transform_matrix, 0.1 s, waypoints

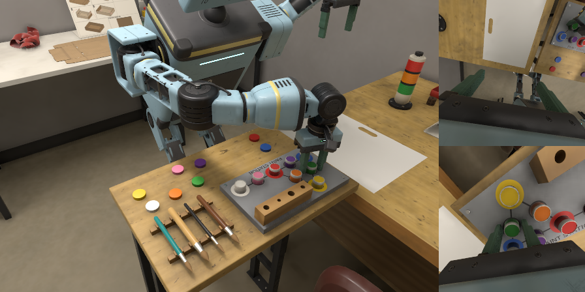R 567 31 31, 0 -2 -100, -34 -94 2, 40. L 367 285 316, 0 0 -100, 0 -100 0, 110. Base. Camera 990 -563 610, -67 45 -59, 56 83 0
right matrix: 0.941 -0.337 -0.001 0.567 -0.337 -0.941 -0.018 0.031 0.005 0.017 -1.000 0.031; gripper: 0.040
left matrix: 1.000 0.002 0.001 0.367 0.002 -1.000 -0.001 0.285 0.001 0.001 -1.000 0.316; gripper: 0.110
base: 0.000 0.000 0.000

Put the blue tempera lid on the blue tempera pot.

right matrix: 0.941 -0.338 0.007 0.566 -0.338 -0.941 -0.009 0.031 0.010 0.006 -1.000 0.059
base: 0.000 0.000 0.001
